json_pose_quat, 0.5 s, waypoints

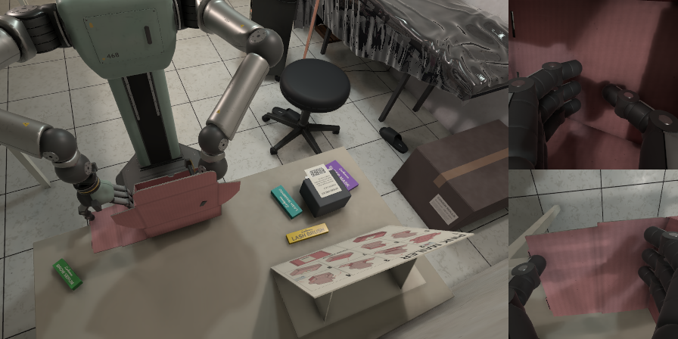R 500 -194 28, -1 8 -100, 1 100 8, 100, tips 0 -60 145, 23 58 147, 0 58 146, -23 57 147. L 561 20 25, -16 -37 -92, -3 93 -37, 21, tips 0 18 143, 23 -20 147, 0 -20 147, -23 -20 147. Base. Camera 1057 -25 898, -51 28 -81, 39 92 7
{"right": {"position": [0.500, -0.194, 0.028], "rotation": [0.005, -0.004, -0.999, -0.041], "gripper": 0.100, "thumb": [0.000, -0.060, 0.145], "index": [0.023, 0.058, 0.147], "middle": [0.000, 0.058, 0.146], "ring": [-0.023, 0.057, 0.147]}, "left": {"position": [0.561, 0.020, 0.025], "rotation": [0.081, 0.000, -0.979, 0.187], "gripper": 0.021, "thumb": [0.000, 0.018, 0.143], "index": [0.023, -0.020, 0.147], "middle": [0.000, -0.020, 0.147], "ring": [-0.023, -0.020, 0.147]}, "base": [0.000, 0.000, 0.000]}

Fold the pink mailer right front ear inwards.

{"right": {"position": [0.522, -0.131, 0.027], "rotation": [0.002, -0.006, -0.999, -0.038], "gripper": 0.101, "index": [0.023, 0.058, 0.146], "middle": [0.000, 0.058, 0.147], "ring": [-0.023, 0.058, 0.146]}, "left": {"position": [0.559, 0.025, 0.010], "rotation": [0.087, 0.003, -0.979, 0.186], "gripper": 0.051, "thumb": [0.000, 0.049, 0.148], "middle": [0.000, -0.020, 0.146]}}
